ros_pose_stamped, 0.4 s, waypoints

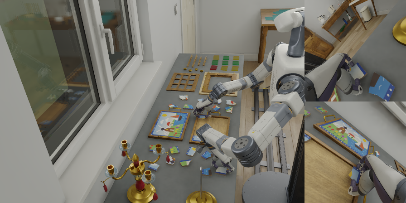R 505 -127 15, 0 7 -100, 100 0 0, 25, tips 16 19 107, 16 74 108, 6 45 63, -11 43 56, -22 42 51. L 352 304 4, 0 0 -100, 94 -35 0, 28, tips 17 -18 107, 17 -76 108, 6 -45 63, -10 -42 56, -22 -42 51. Base. Camera 313 1415 1126, 27 -81 -53, -96 -26 -9
right_pose: {position: {x: 0.5054, y: -0.1270, z: 0.0147}, orientation: {x: -0.706, y: -0.707, z: -0.024, w: 0.024}}
right_gripper: {position: 0.0251}
right_thumb: {thumb_x: 0.0162, thumb_y: 0.0192, thumb_z: 0.1071}
right_index: {index_x: 0.0164, index_y: 0.0736, index_z: 0.1079}
right_middle: {middle_x: 0.0063, middle_y: 0.0451, middle_z: 0.0629}
right_ring: {ring_x: -0.0105, ring_y: 0.0435, ring_z: 0.0563}
right_little: {little_x: -0.0221, little_y: 0.0415, little_z: 0.0510}
left_pose: {position: {x: 0.3516, y: 0.3045, z: 0.0040}, orientation: {x: 0.821, y: 0.571, z: 0.001, w: 0.002}}
left_gripper: {position: 0.0279}
left_thumb: {thumb_x: 0.0167, thumb_y: -0.0176, thumb_z: 0.1075}
left_index: {index_x: 0.0170, index_y: -0.0760, index_z: 0.1082}
left_middle: {middle_x: 0.0063, middle_y: -0.0450, middle_z: 0.0627}
left_ring: {ring_x: -0.0105, ring_y: -0.0420, ring_z: 0.0560}
left_little: {little_x: -0.0221, little_y: -0.0418, little_z: 0.0511}
base: {forward: 0.0000, left: 0.0000, turn_left: 0.000}

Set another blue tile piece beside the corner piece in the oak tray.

right_pose: {position: {x: 0.5074, y: -0.1291, z: 0.0117}, orientation: {x: -0.706, y: -0.707, z: -0.024, w: 0.024}}
right_gripper: {position: 0.0100}
right_thumb: {thumb_x: 0.0166, thumb_y: 0.0313, thumb_z: 0.1038}
right_index: {index_x: 0.0179, index_y: 0.0617, index_z: 0.1039}
right_middle: {middle_x: 0.0063, middle_y: 0.0451, middle_z: 0.0633}
right_ring: {ring_x: -0.0107, ring_y: 0.0437, ring_z: 0.0561}
right_little: {little_x: -0.0217, little_y: 0.0415, little_z: 0.0509}
left_pose: {position: {x: 0.3516, y: 0.3046, z: 0.0035}, orientation: {x: 0.821, y: 0.571, z: 0.001, w: 0.002}}
left_gripper: {position: 0.0129}
left_thumb: {thumb_x: 0.0168, thumb_y: -0.0293, thumb_z: 0.1041}
left_index: {index_x: 0.0186, index_y: -0.0635, index_z: 0.1039}
left_middle: {middle_x: 0.0063, middle_y: -0.0446, middle_z: 0.0629}
left_ring: {ring_x: -0.0107, ring_y: -0.0422, ring_z: 0.0558}
left_little: {little_x: -0.0217, little_y: -0.0418, little_z: 0.0510}
